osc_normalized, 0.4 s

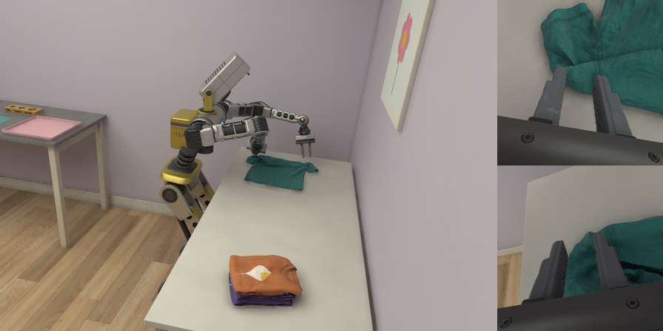R 261 311 846, -14 79 -60, 99 7 -15, 28. L 561 343 848, 24 -42 -88, -97 -6 -24, 28. Base. Camera 530 -1844 1735, -13 90 -41, 98 18 8

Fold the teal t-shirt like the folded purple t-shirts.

[-0.003, -0.007, 0.033, 0.000, 0.000, 0.000, 0.49, 0.000, 0.006, 0.032, 0.015, 0.004, -0.005, 0.49, 0.000, 0.000, 0.000]
